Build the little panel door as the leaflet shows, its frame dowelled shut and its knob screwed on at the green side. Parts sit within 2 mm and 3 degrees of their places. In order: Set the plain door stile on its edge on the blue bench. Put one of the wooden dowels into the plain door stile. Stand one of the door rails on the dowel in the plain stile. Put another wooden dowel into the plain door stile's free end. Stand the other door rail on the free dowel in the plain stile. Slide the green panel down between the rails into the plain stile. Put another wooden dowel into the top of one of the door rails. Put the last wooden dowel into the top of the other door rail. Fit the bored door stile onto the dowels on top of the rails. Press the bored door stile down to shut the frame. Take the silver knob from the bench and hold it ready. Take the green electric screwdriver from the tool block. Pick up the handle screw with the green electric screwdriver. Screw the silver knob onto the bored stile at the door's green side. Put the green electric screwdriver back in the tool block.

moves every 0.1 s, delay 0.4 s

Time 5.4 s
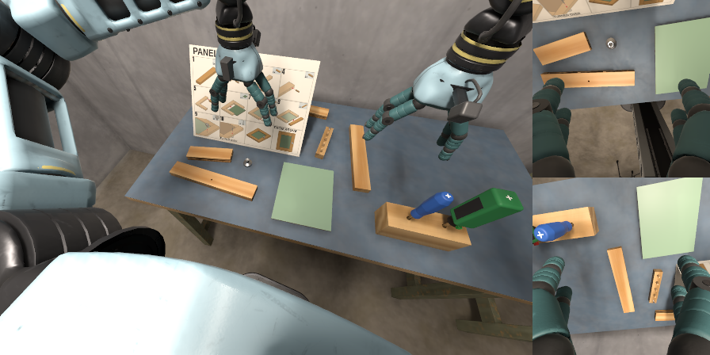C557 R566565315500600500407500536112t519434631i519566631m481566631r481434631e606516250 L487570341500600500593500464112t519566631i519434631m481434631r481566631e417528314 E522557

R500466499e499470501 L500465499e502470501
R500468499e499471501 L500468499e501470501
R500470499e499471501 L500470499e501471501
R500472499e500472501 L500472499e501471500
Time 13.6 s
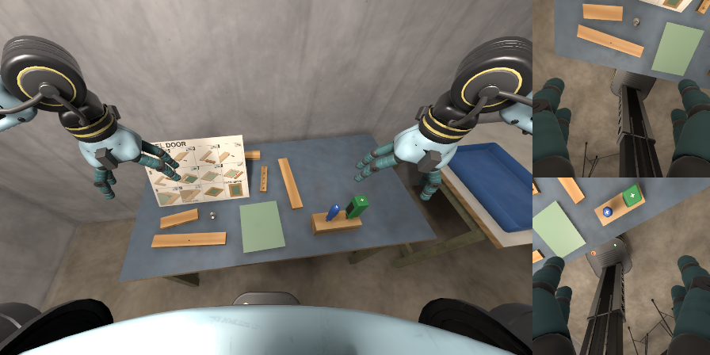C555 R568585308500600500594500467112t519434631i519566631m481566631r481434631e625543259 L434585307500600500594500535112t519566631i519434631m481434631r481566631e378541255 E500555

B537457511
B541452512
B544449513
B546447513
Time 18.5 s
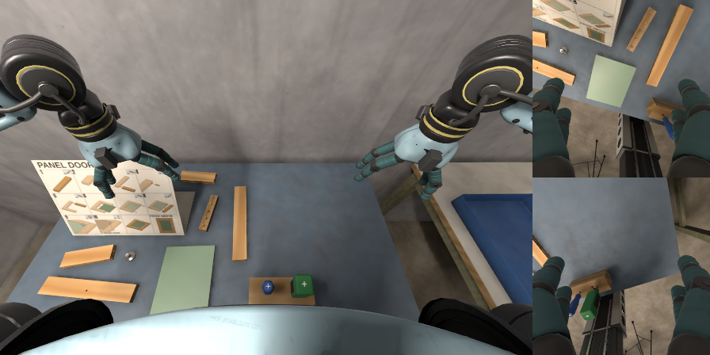C555 R568585308500600500594500467112t519434631i519566631m481566631r481434631e625543259 L433585307500600500594500535112t519566631i519434631m481434631r481566631e378541255 E500555

L536568528501507500500t500490500i500511500m500511500r500489500
L538571529501508499500i500512501m500512501r500488501e531511550
R500500498 L539572529501508499500i500503500m500503500r500497500
L539572529501508499500t500491500i500512500m500512500r500488500
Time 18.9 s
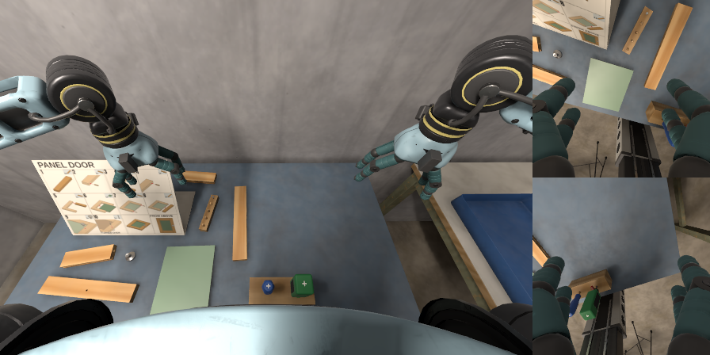C555 R568585308500600500594500467112t519434631i519566631m481566631r481434631e625543259 L438594311499600499595501533092t519554631i519446631m481446631r481554631e380541260 E500555

L539572529502508499500t500481498i500526496m500526496r500474496
L539573529502508499500t500496500i500507500m500507500r500493500
L539573529502508499500t500507500i500492500m500492500r500508500
L538573529501508499500
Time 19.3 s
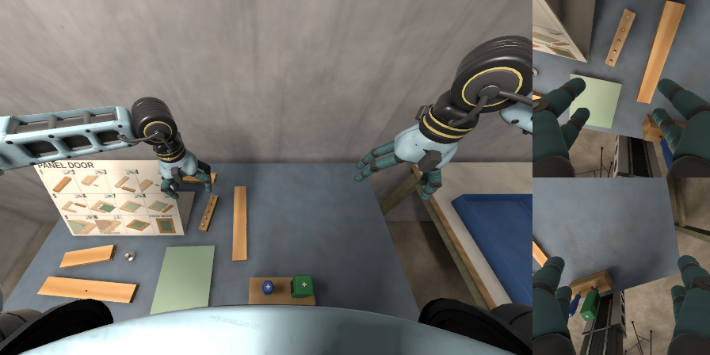C555 R568585308500600500594500467112t519434631i519566631m481566631r481434631e625543258 L449616320499600499597501525073t519545631i519455632m481455632r481545632e388544275 E500555

L537572529502507499500
L535570527502507499500
L528564520502505499500t500501500
L518555513502504499500
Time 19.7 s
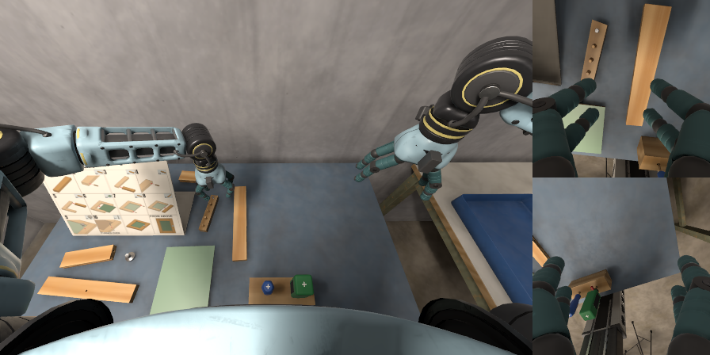C555 R568585308500600500594500467112t519434631i519566631m481566631r481434631e625543258 L461639330499600499599501517060t519540631i519463632m481463632r481537632e401553289 E500555

L509537506
hold
hold
hold
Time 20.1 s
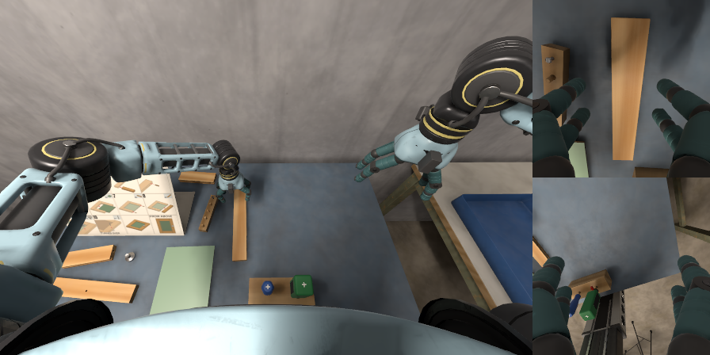C555 R568585308500600500594500467112t519434631i519566631m481566631r481434631e625543258 L471660338500600499600501510072t519544631i519456631m481456631r481544631e418566296 E500555

hold
hold
hold
hold
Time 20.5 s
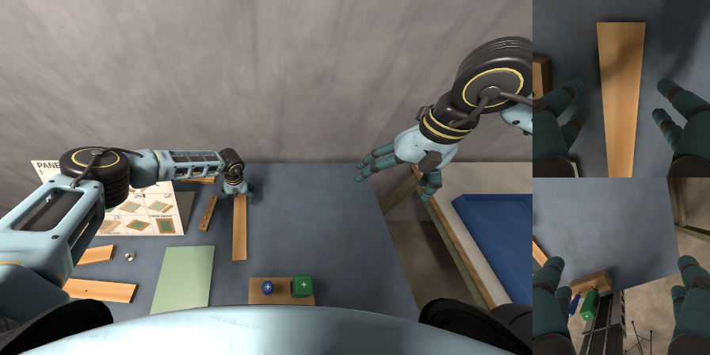C555 R568585308500600500594500467112t519434631i519566631m481566631r481434631e625543258 L473667340500600500600500508072t519544631i519456631m481456631r481544631e424572296 E500555

L499500500
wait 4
L499505499t500495500i500504500m500504500r500496500
L499512499
L499517498t500495500
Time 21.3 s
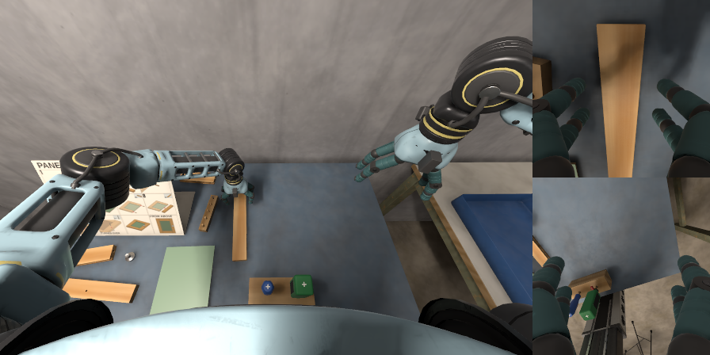C555 R568585308500600500594500467112t519434631i519566631m481566631r481434631e625543258 L473667340500600500600500509072t519544631i519456631m481456631r481544631e424572296 E500555

L499519498t500495500i500504500m500504500r500496500
L499519498t500495500i500504500m500504500r500496500
L499517499t500495500i500504500m500504500r500496500
L499513499t500495500i500505500m500505500r500495500
Lt500495500i500505500m500505500r500495500
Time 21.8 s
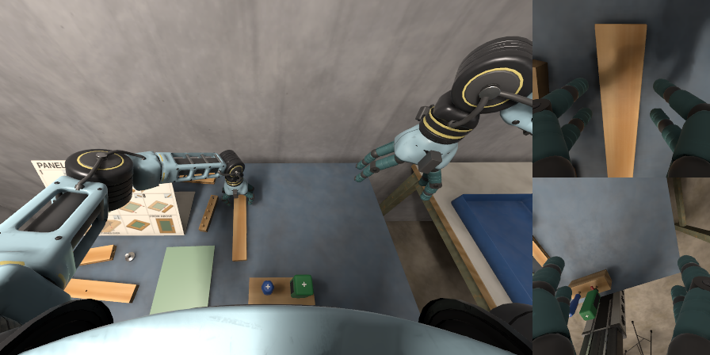C555 R568585308500600500594500467112t519434631i519566631m481566631r481434631e625543258 L473670340500600500600500508065t519540631i519459631m481459631r481541631e425574296 E500555

Lt500495500i500505500m500505500r500495500
Lt500495500i500505500m500505500r500495500
Lt500501500i500505500m500505500r500495500
Lt500501500i500500499m500501500r500495500
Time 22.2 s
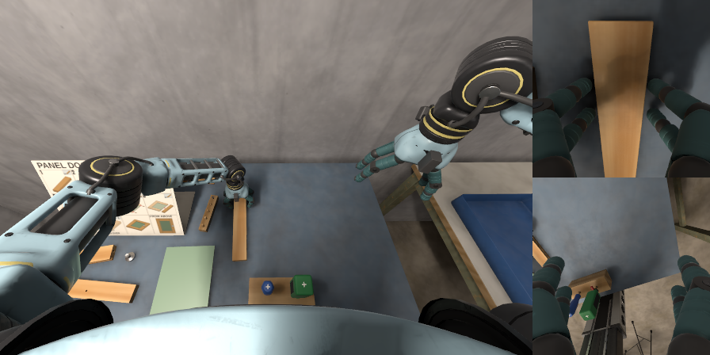C555 R568585308500600500594500467112t519434631i519566631m481566631r481434631e625543258 L473676340500600500600500508055t519534631i519463631m481463631r481537631e427577295 E500555

L500499499r500494500
Lt500487497i500516496m500517496r500483496
Lt500476493i500534489m500534488r500467488
Lt500469488i500546479m500546478r500456477
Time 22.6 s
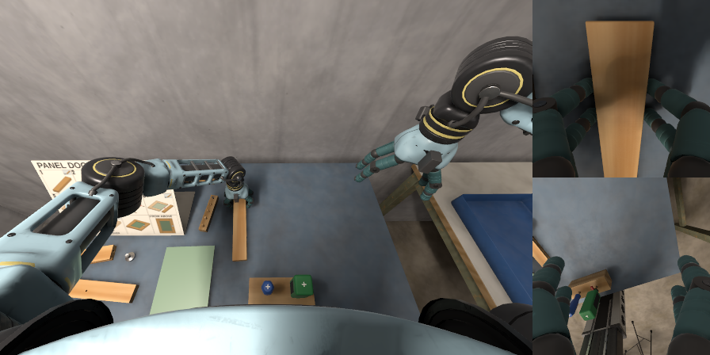C555 R568585308500600500594500467112t519434631i519566631m481566631r481434631e625543258 L473676340500600500600500508047t519531631i519467632m481468632r481531632e428577295 E500555

R497499500500500501500t500506500i500494500m500494500r500506500 L499497499
R486495503501498505500t500512500i500488500m500488500r500512500 L500484499t500472489r500458478e496488504
R471489508502495511500t500512500 L502467499m500545478
R453483515503492517500t500511500i500489500m500489500r500511500 L506447501
R440479519504490522500t500511500i500489500m500489500r500511500 L511433502
R432476522505489526500t500511500i500489500m500489500r500511500 L516424503499500499500
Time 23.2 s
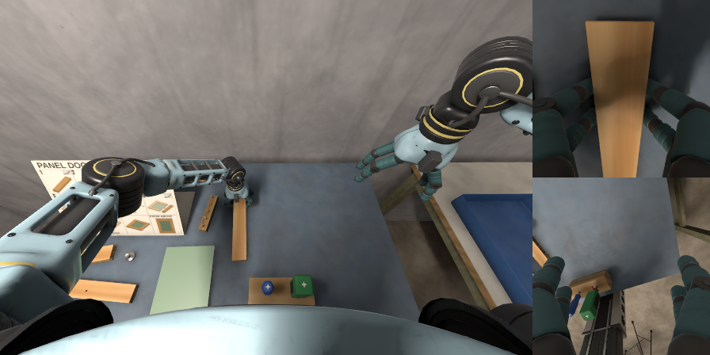C555 R568585308500600500594500467112t519435631i519565631m481565631r481435631e625543258 L473676340500600500600500508042t519527630i519469631m481469631r481528631e428577295 E500555

R428475524505488528500t500511500i500489500m500489500r500511500 L518420503499500497500
R427474524505488529500t500511500i500489500m500489500r500511500e482494531 L519418503499501493500
R426474524505488529500t500510500i500489500m500489500r500511500e480496532 L519417504500501488500
R426474524506488529500t500505500i500496500m500496500r500504500e478498532 L519417504500502482500
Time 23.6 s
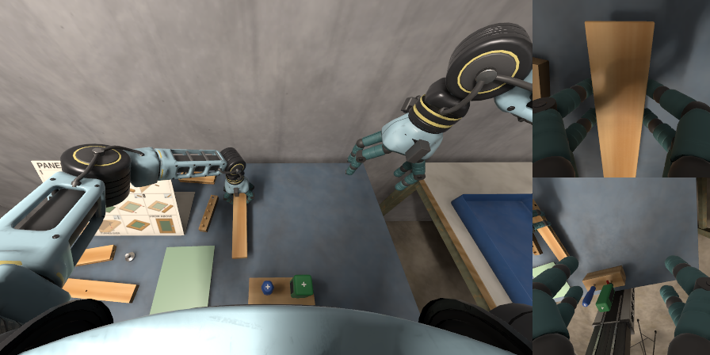C555 R556581312485599502595514474084t519450631i519551632m481551632r481449632e622541263 L474664341500600501600500509042t519527630i519469631m481469631r481527631e424569297 E500555

R428475524506489529500t500503500i500496500m500496500r500504500 L518417504500502478500
R436477521505490525500t500503499i500496499m500496499r500504499 L518418504500502475500
R448482517504492521500t500510498i500485497m500485497r500515497 L518418504500502473500
R466488511503495514500t500504499i500494499m500494499r500506499 L518418504500503472500
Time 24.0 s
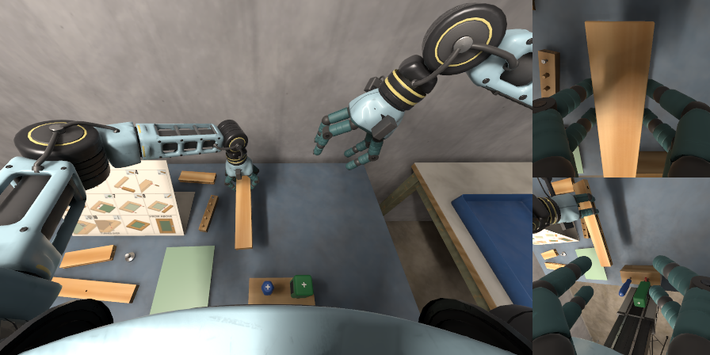C555 R533574319457590502590543487058t519464631i519539632m481539632r481461632e617538273 L480639342506600501599494508042t519527630i519469631m481469631r481527631e419558298 E500555

R482493505t500498500i500501500m500501500r500499500 L519418504500503472500e484490491
L519418504500503472500e487491492
Rt500496501 L519421503500502473500
L516430503500502476500
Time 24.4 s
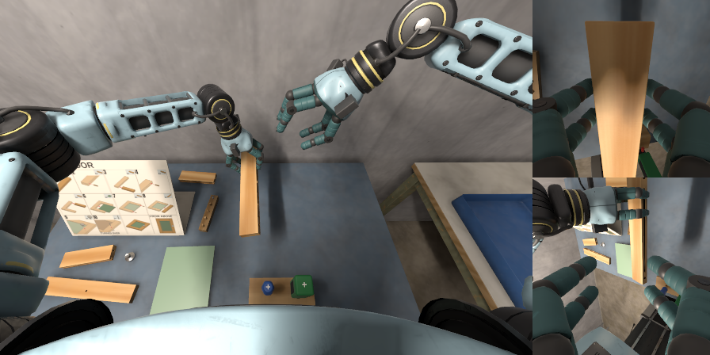C555 R513566326435576499576565499047t519469631i519532631m481532631r481468631e610539282 L487614344530595502595470506042t519527630i519469631m481469631r481527631e411551295 E500555

L513443503500502480500
L508463502500501487500
hold
L501492499500500497500
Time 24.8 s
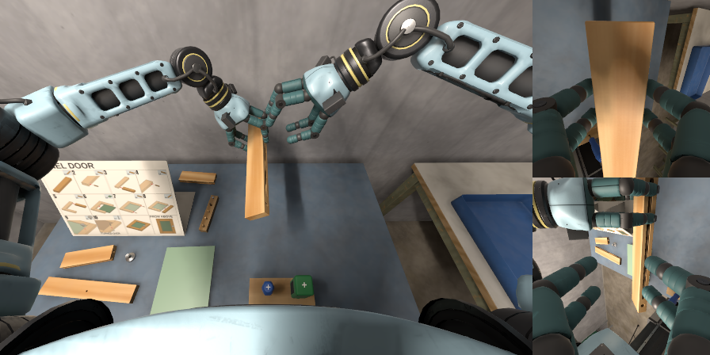C555 R508565327430571499571570502048t519468631i519532631m481532631r481468631e608540284 L494589345557582501582443503042t519527630i519469631m481469631r481527631e406548292 E500555

hold
hold
L500499498
hold
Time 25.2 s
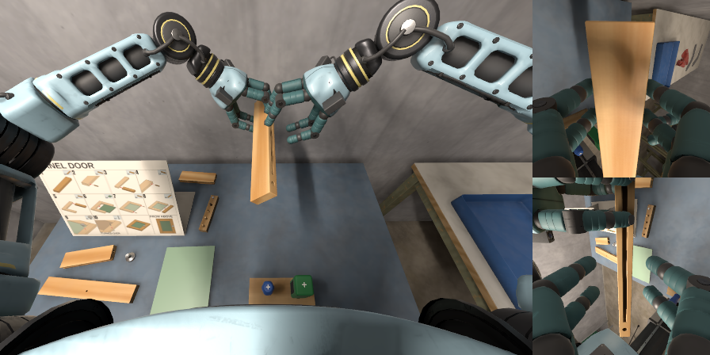C555 R508565327430571499571570502050t519467631i519533631m481533631r481467631e608540284 L497574346570572501572430501042t519527630i519469631m481469631r481527631e406548292 E500555

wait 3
L500500498
hold
hold
R495505499t500505500i500495500m500495500r500505500 L500499498
R491510499500500501500
R487514499501499501500t500505500
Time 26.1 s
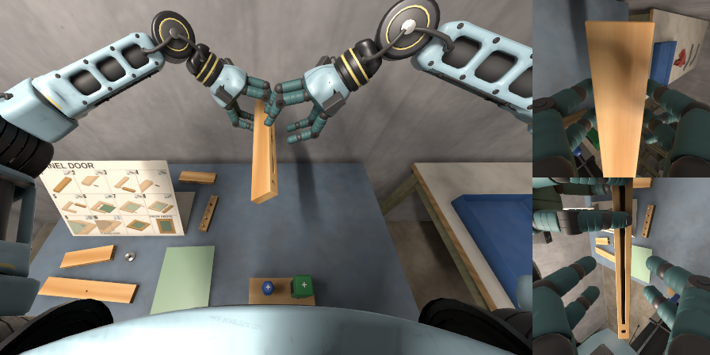C555 R508565327430571499571570502050t519467631i519533631m481533631r481467631e608540284 L498574346570571501571430501042t519527630i519469631m481469631r481527631e406548292 E500555

R485515498t500505500i500495500m500495500r500505500
R484515498t500505500i500495500m500495500r500505500
R486514498t500505500r500505500
R489510498t500505500i500495500m500495500r500505500
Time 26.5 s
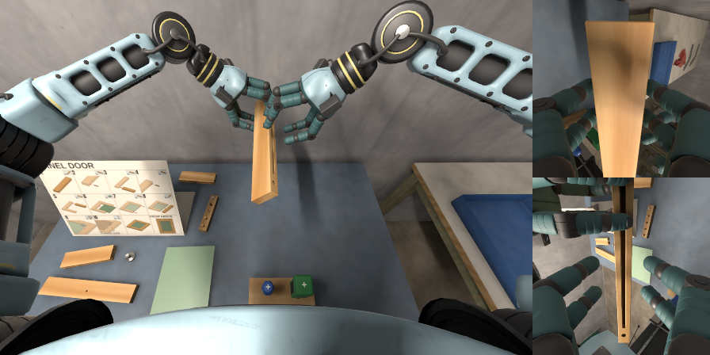C555 R506567328429571499571571501042t519471631i519530631m481530631r481470631e608541285 L498574346570571501571430501042t519527630i519469631m481469631r481527631e406548292 E500555

Rt500505500i500495500m500495500r500505500
Rt500505500r500505500
Rt500505500i500496500m500496500r500504500
Rt500505500i500496500m500496500r500504500
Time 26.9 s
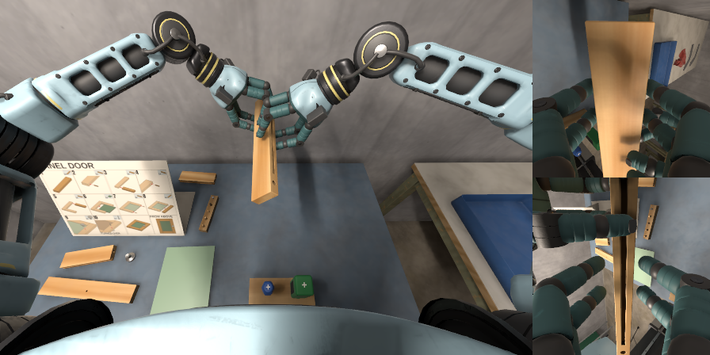C555 R502571327429570499570571503032t519477631i519525631m481525631r481476631e606542287 L498574346570571501571430501042t519527630i519469631m481469631r481527631e406548292 E500555

Rt500506500i500496500m500496500r500504500
Rt500506500i500495500m500496500r500504500 Lt500473490i500545478r500459480
Rt500501500i500501500m500501500r500504500
Rm500501500r500504500
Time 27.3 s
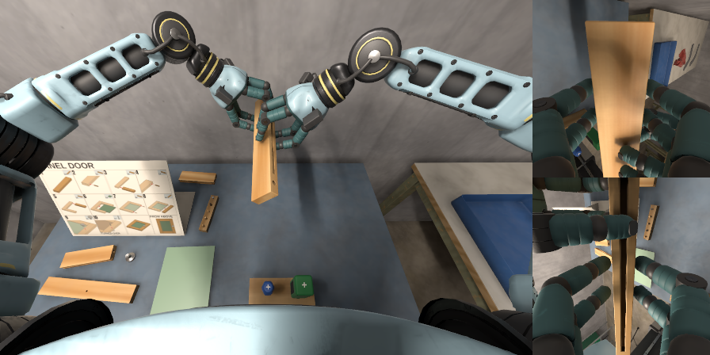C555 R501572327429570499570571503021t519483631i519520631m481520631r481481631e605542288 L498574346570571501571430501042t519527630i519469631m481469631r481527631e406548292 E500555

Rr500505500
Rt500507498i500491498m500492498r500506498
Rt500517492i500475489m500475489r500522489
Rt500526485i500462478m500462478r500534477
Rt500528483i500459473m500459473r500538472
Rm500460474r500537473
hold
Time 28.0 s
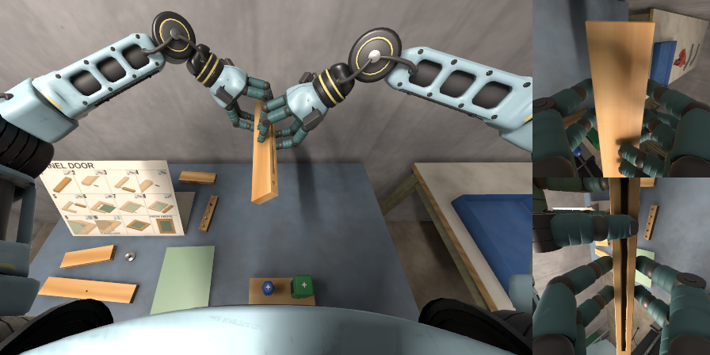C555 R501572327429570499570571503016t519487631i519519631m481519631r481487631e605542288 L498574346570571501571430501042t519527630i519469631m481469631r481527631e406548292 E500555

hold
Lt500486496i500525493m500525493r500477493
L499499498t500499500i500499500m500501500r500500501
L498498498t500502500i500498500m500498500r500502500
Lt500504500i500496500m500496500r500504500
Lt500511500i500491500m500490500r500511499
L498497499t500514500i500488500m500488499r500514499
L491490499t500510500i500493500m500493499r500510499
R500501499499502500500 L481482497500500501500t500504501m500498500r500505500
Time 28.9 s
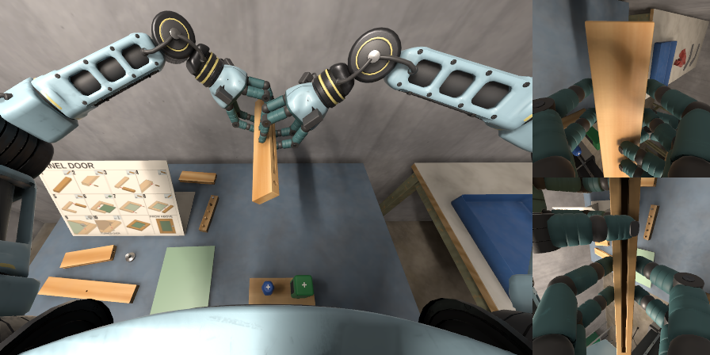C555 R501572327429570499570571503013t519488630i519518631m481518631r481488630e605542288 L498574346570571501571430501047t519530630i519466631m481466631r481530632e406548292 E500555

R499513498493510497500 L465480488499498506500i500501500m500501500
R498528498485520493500 L452482477498495512500
R497545497475532489500 L440488465497492518500
R496558497469541486500e483492512 L434493457496490523500
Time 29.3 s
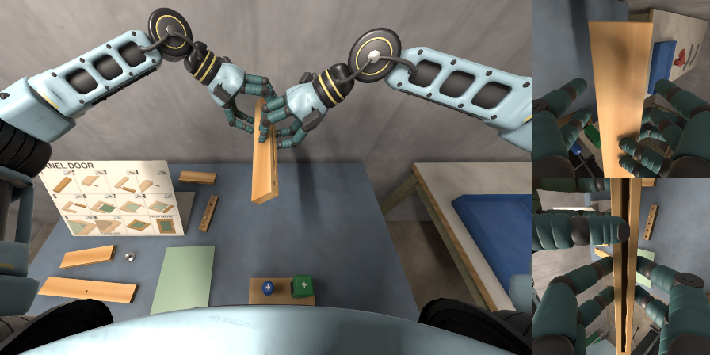C555 R501572327429570499570571503013t519489630i519518631m481517631r481488630e605542288 L496572346571571501571429502069t519543630i519457631m481457631r481542631e405548291 E500555

R496566497465548484500 L431497452495489526500
R497570497465551483500 L430499451495489528500e470486463
R498571498467554483500 L430500450494489528500e474486463
R498571498470556483500 L430500450494489528500
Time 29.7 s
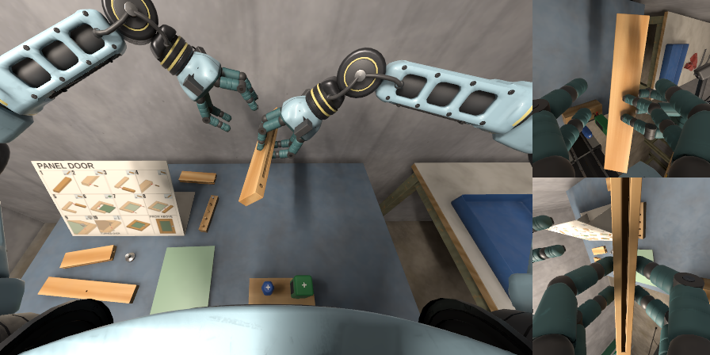C555 R500582327435576501573564475013t519489630i519518631m481517631r481488630e604542289 L481567339561579503579439507068t519542631i519458631m481458631r481542631e398544285 E500555

R497571497473558483500 L431501450494488528500
R497572497475560483500 L432501451494489528500
R497572497478561483500 L440500457495490525500
R497572497481562483500e443513519 L451500464496492521500
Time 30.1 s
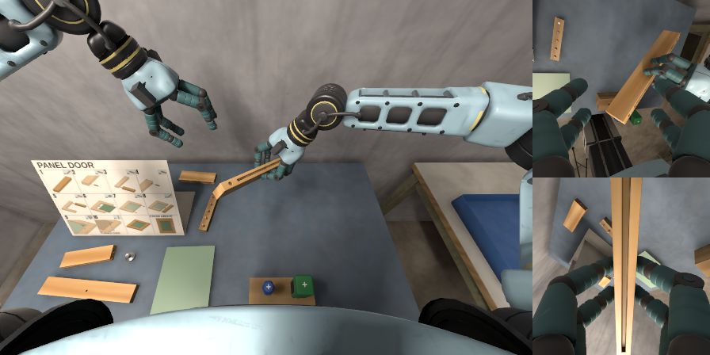C555 R499604327451587502553531421013t519489630i519518631m481517631r481488630e596540294 L460567324536593505591463520068t519542632i519458631m481458631r481542631e387539273 E500555

R497572497485562483500e440519516 L468500476497494514500
R497571497488563483500
R497571498491561483500 L494500494498499504500
R497570498493557484500t500526485i500459473m500460473r500536475e449549501
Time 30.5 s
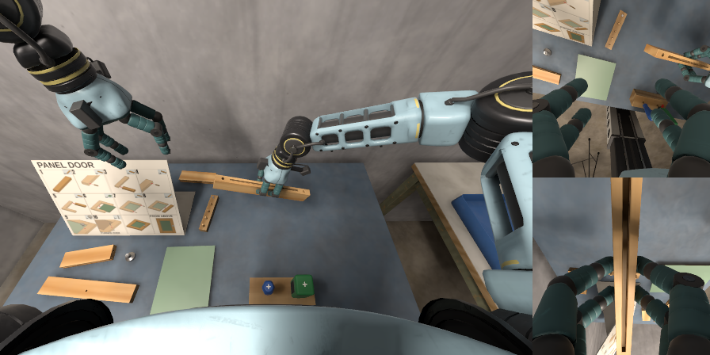C555 R499627327470595502496501400013t519489630i519518631m481517631r481488630e583541301 L439567310510600502594490532068t519542632i519458631m481458631r481542631e381538261 E500555

R498564498495542488500e462554496
R499556497497527493500
R500544497e485542492 L502499498
R501532497e493533493
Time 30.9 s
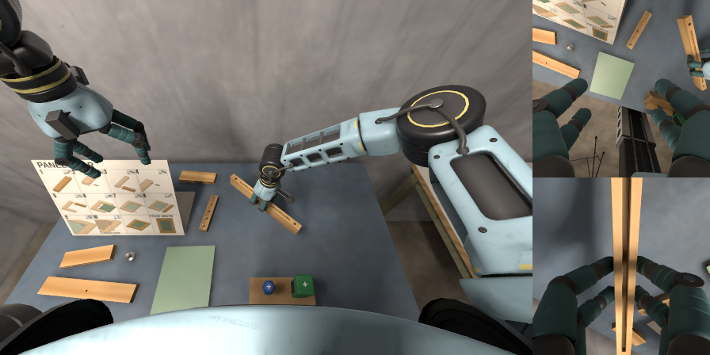C555 R498650327491600502434495425013t519489630i519518631m481517631r481488630e564548305 L433567306500600500593499536068t519542632i519458631m481458631r481542631e379539257 E500555

R501519498e497523495
Re500513497
R501503499
hold
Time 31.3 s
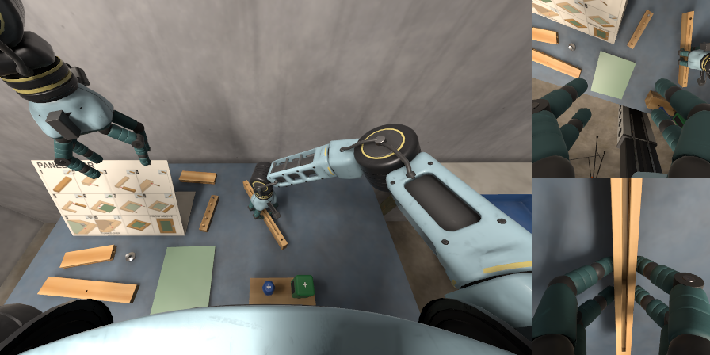C555 R498668326500600500415499448013t519489630i519518631m481517631r481488630e554564303 L433568305500600500593500536068t519542632i519458631m481458631r481542631e380539257 E500555

hold
hold
hold
hold
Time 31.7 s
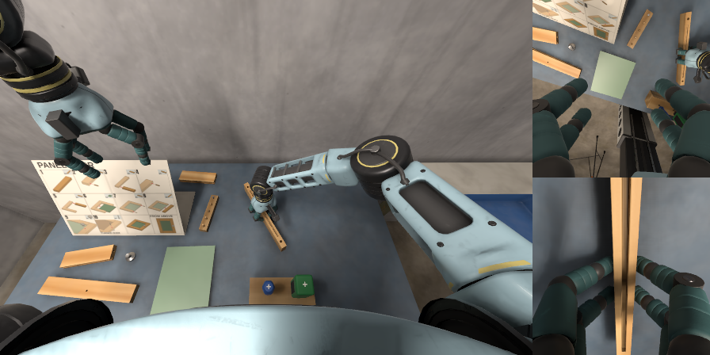C555 R498671326499600500414499448013t519489630i519518631m481517631r481488630e554569302 L433567305500600500593500536068t519542632i519458631m481458631r481542631e379539258 E500555

L502499500
hold
hold
L502499499
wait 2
R501500499t500514494i500477490m500477490r500520490 L503513499500501500500t500489499i500512500m500512500r500488500
Rt500501500i500501500m500499500r500499500 L504529500500503500500
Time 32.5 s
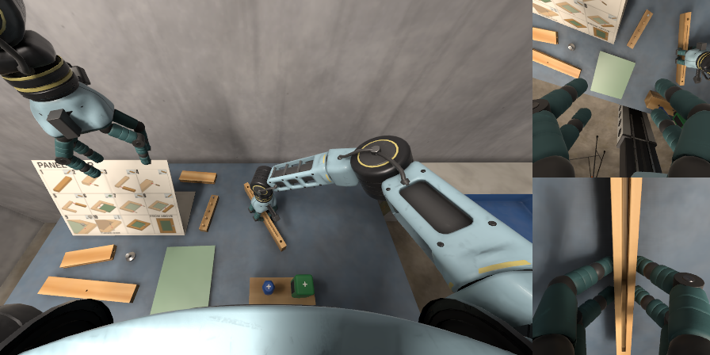C555 R498671326499600500414499448013t519489630i519518631m481517631r481488630e554569302 L433567306500600500593500536068t519542632i519458631m481458631r481542631e380539258 E500555

R501499499t500498500i500502500m500502500r500498500 L506549500500505500500t500489500i500512500m500512500r500488500
R501496499t500496500i500504500m500504500r500496500 L507563501500506500500t500488500i500512500m500512500r500488500
R501486498t500488500i500509500m500510500r500489500 L508572501501507500500t500491500i500508500
R502474498500499500500t500486500i500510500m500511500r500488500 L509575500501507500500t500492498i500512497m500512497r500488497
R506460498500496500500t500491500i500505500m500505500r500491500 L509576500501507500500t500496500i500504500m500504500r500496500e500516502
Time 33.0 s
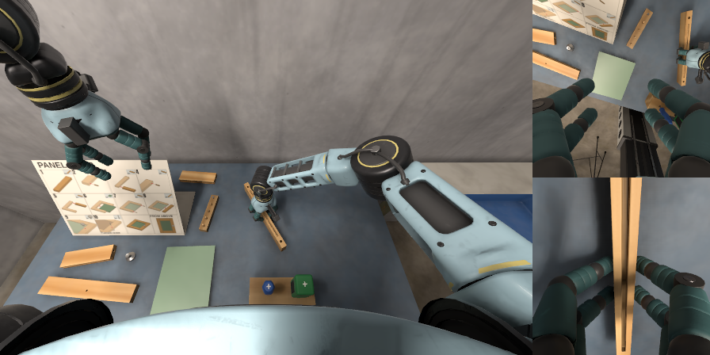C555 R498671326499600500414499448016t519487631i519519631m481519631r481487630e554569302 L433572306500600500594500535050t519533631i519467631m481467631r481534631e379540258 E500555

R512451496500490500500i500500499m500500499 L509577500501507500500t500493498i500511497m500511497r500489497e502515506
R524443492500478500500i500498500m500497500 L509577500501507500500t500483494i500524490m500524490r500475490
R536439489500466499500m500498500 L509578500501508500500t500496499i500506499m500506499r500494499
R545435487500458499500 L509577500501508500500t500505503i500493503m500493503r500507503
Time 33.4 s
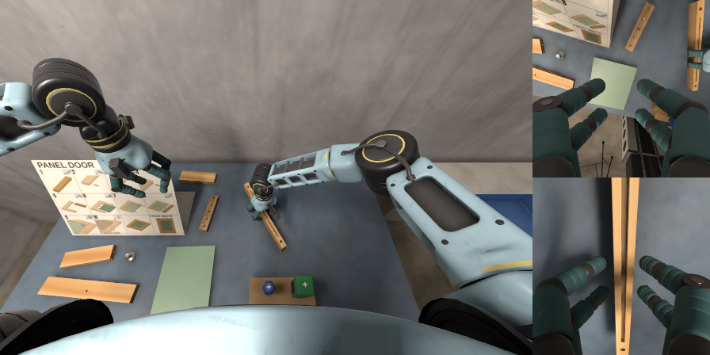C555 R498666326499600500415499448036t519475631i519528631m481528631r481477631e555566303 L436594307500600499596500528028t519522630i519478630m481478630r481522630e379545257 E500555

R549434485500454499500 L509577501501508500500t500510504
R551433484499453499500 L508577501501507500500
R551434484499452499500 L508577501501507499500e515525522
R551434484499452499500 L508577500501507499500e518525524
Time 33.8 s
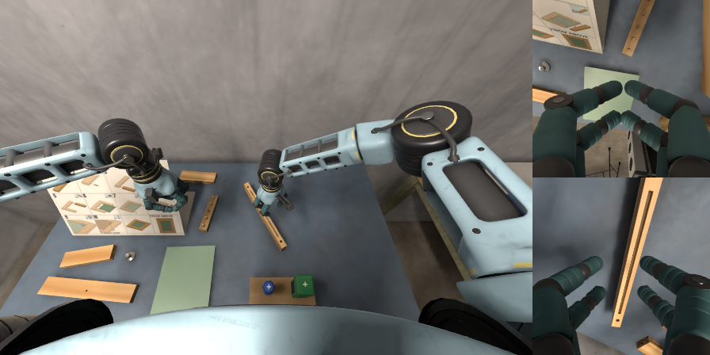C555 R505649324499600501429500429036t519474631i519527631m481526631r481474630e565554305 L438619307500600499598501520004t519512628i519492626m481492626r481508626e379550260 E500555

R551434485499452499500 L507574500501507500500
R551434484499452499500 L506564500
R551434484499452499500e550479455 L504552500501503500500
R551433484499452499500 L502533499
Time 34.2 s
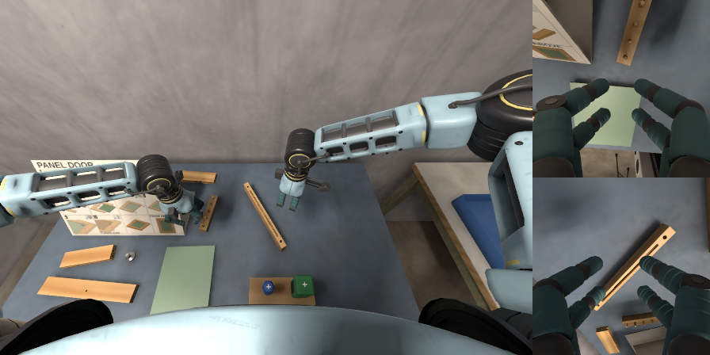C555 R521628320499600501472501404036t519474631i519526631m481526631r481474630e584540300 L440643308500600499599500513025t519521631i519480631m481480631r481520631e383558266 E500555

R551433484499452499500
R550434484499452499500 L500506499
R550434484499452499500
R550434484499452498500 L500500500501500500500
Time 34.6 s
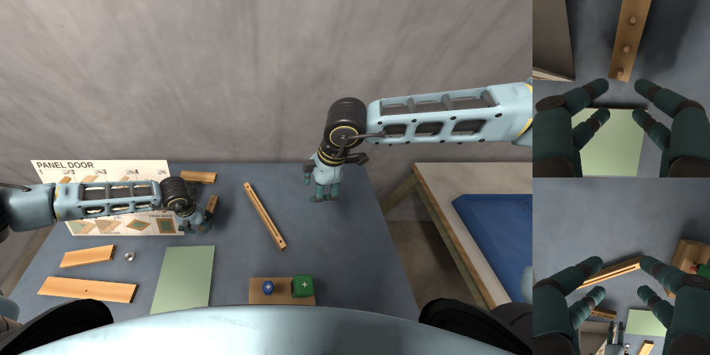C555 R536608316499600501522501403036t519474631i519526631m481526631r481474630e602531288 L442663308500600499600500507025t519521631i519479631m481480631r481520631e388565273 E500555

R549436485499453498500
R543443486499458499500
R535454488499466499500
R523470492499478499500
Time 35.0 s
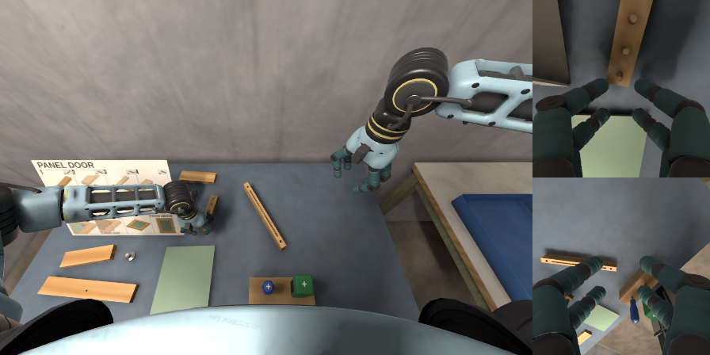C555 R552587312499600501567501426036t519474631i519526631m481526631r481474630e615530272 L442666309500600499600500507025t519521631i519479631m481480631r481520631e389567274 E500555

R513483495499488499500
R505493498
hold
hold
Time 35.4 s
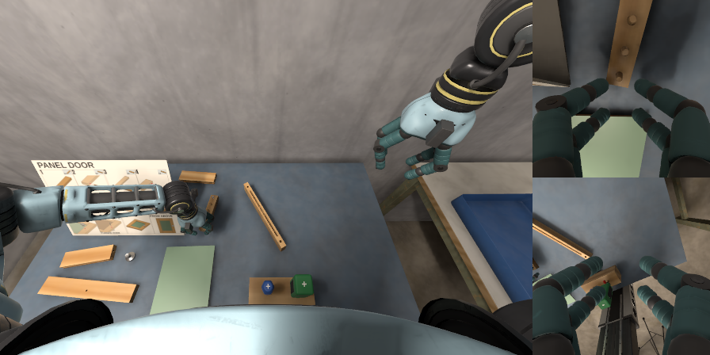C555 R565570309500600501592501461036t519474631i519526631m481526631r481474630e622532261 L442666309500600500600500507025t519521631i519479631m481480631r481520631e389567274 E500555

hold
hold
hold
L499500499
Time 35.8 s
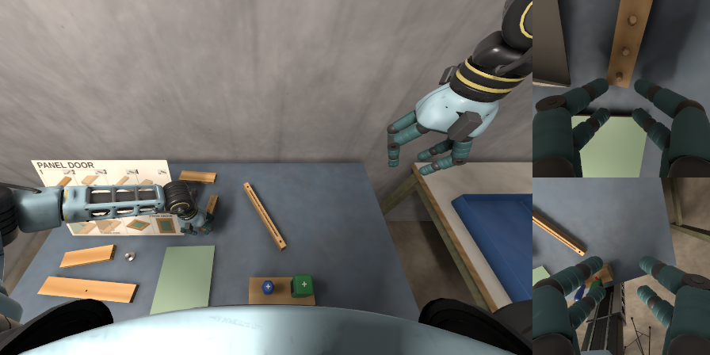C555 R567567308500600500595500468036t519474631i519526631m481526631r481474630e623533260 L442666309500600500600500507025t519521631i519479631m481480631r481520631e389567274 E500555

hold
L498500499
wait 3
L500505499t500496500i500505500m500505500r500495500
L500509499
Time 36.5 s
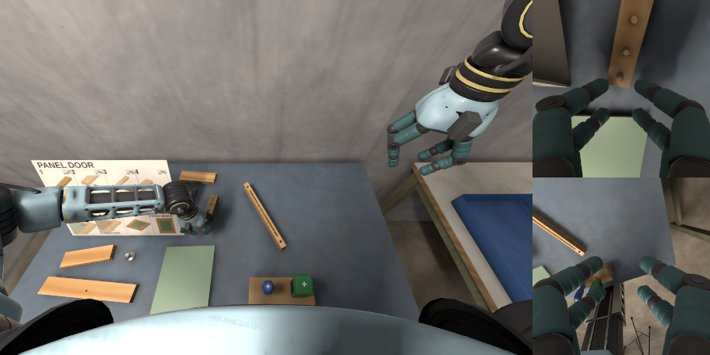C555 R567567308500600500595500468036t519474631i519526631m481526631r481474630e623532260 L441666309500600500600500507025t519521631i519479631m481480631r481520631e389567274 E500555

L500513498t500496500i500505500m500505500r500495500
L500513498t500496500i500505500m500505500r500495500
L500510499t500496500i500505500m500505500r500495500
Lt500496500i500505500m500505500r500495500
Lt500496500i500505500m500505500r500495500
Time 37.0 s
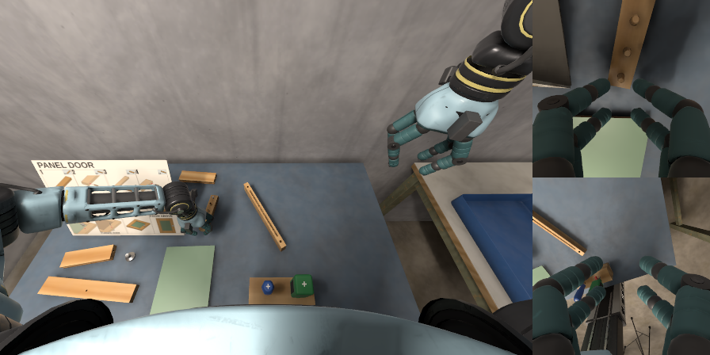C555 R567567308500600500595500468036t519474631i519526631m481526631r481474630e623532260 L441667309500600500600500507020t519518631i519482631m481482631r481518631e389568274 E500555

Lt500496500i500505500m500505500r500495500
Lt500496500i500505500m500505500r500495500
Lt500501500i500500499m500505500r500495500
Lt500498499i500505498m500503499r500497499
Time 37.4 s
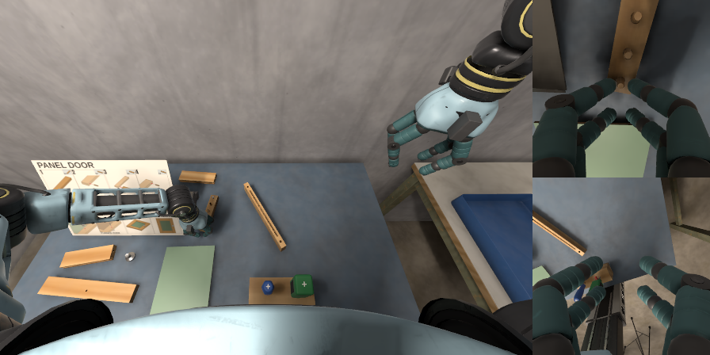C555 R567567308500600500595500468036t519474631i519526631m481526631r481474630e623532260 L441670309500600500600500507010t519514631i519488631m481488631r481512631e390570275 E500555

Lt500494497i500510495m500508496r500492496
Lt500490496i500515493m500513493r500487493
Lr500487493
Lt500491496i500514493
